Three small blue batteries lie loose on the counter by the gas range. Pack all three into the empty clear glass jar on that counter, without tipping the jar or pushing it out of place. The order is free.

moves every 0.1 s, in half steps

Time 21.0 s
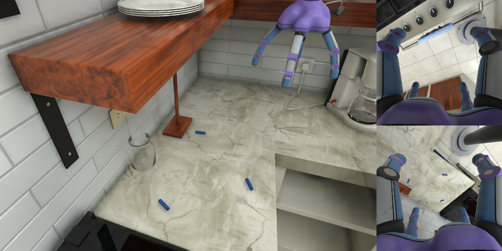C537 R573575419500600500455500411196t500390679i609500679m500609679r391500679 L553609218500600500499500600195t500610679i610500679m500390679r390500679

Rt500501500i499500500m500499500r501500500
R498500497498500501500t500512500i488500500m500488500r512500500
R493498493494500502500
R484494484487500502500t500510500i489500500m500489500r511500500
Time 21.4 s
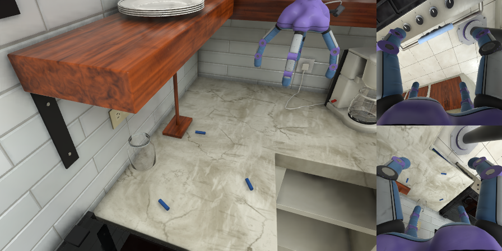C537 R572574418499600497455497411177t500402679i598500679m500598679r402500679 L553609218500600500499500600195t500610679i610500679m500390679r390500679

R475492474481502503500t500506499i490500499m500490499r510500499
R465490463475502505500t500505500i489500500m500489500r511500500
R459488453467502505500t500505500i489500500m500489500r511500500
R454488449463502506500t500507500i488500500m500488500r512500500
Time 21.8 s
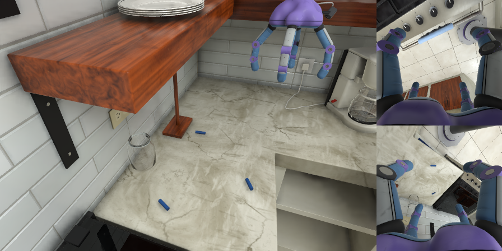C537 R564572409496597477454478414158t500408679i586500679m500586679r414500679 L553609218500600500499500600195t500610679i610500679m500390679r390500679

R451488446462502509500t500508500i489500500m500489500r511500500
R450488444461504510500t500509500i489500500m500489500r511500500
R450490444461504510500t500509500i488500500m500488500r512500500
R451492446462504511500t500509500i488500500m500488500r512500500
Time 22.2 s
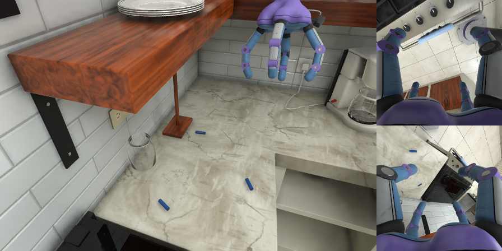C537 R554569397490587452454453424133t500419679i572500679m500572679r428500679 L553609218500600500499500600195t500610679i610500679m500390679r390500679

R452494448462506511500t500509500i488500500m500488500r512500500
R455496448462506511500t500509500i488500500m500488500r512500500
R455498451462506511500t500509500i488500500m500488500r512500500
R456500453462508511500t500511500i488500500m500488500r512500500
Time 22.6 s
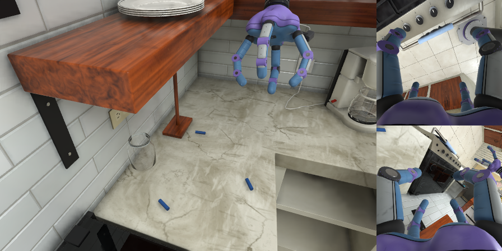C537 R544568385482571432456432441108t500431679i558500679m500558679r442500679 L553609218500600500499500600195t500610679i610500679m500390679r390500679

R460500455462510511500t500512500i488500500m500488500r512500500
R462502458463510510500t500512500i487500500m500487500r513500500
R461504461465512512500t500512500i487500500m500487500r513500500
R462506465465514512500t500512500i487500500m500487500r513500500
